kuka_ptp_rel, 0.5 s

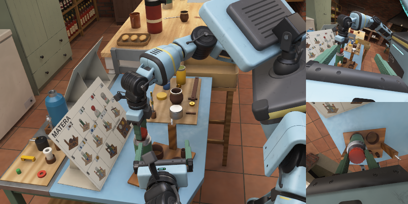R joints 135 -6 -115 60 -58 79 61, 553 51 219, 0 0 -100, -6 -100 0, 44. L joints 42 51 18 117 -49 74 -36, 406 281 384, 21 -98 -7, -98 -21 5, 110. Torso joints 431. Base. Camera 254 812 909, 25 -78 -57, -96 -25 -8

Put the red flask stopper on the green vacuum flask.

R: PTP_REL {A1 4.28, A2 -2.18, A3 -7.96, A4 0.21, A5 9.00, A6 -4.11, A7 54.48}
R: GRIP(34.2)
L: PTP_REL {A1 0.09, A2 0.05, A3 0.03, A4 0.03, A5 0.05, A6 -0.02, A7 0.07}
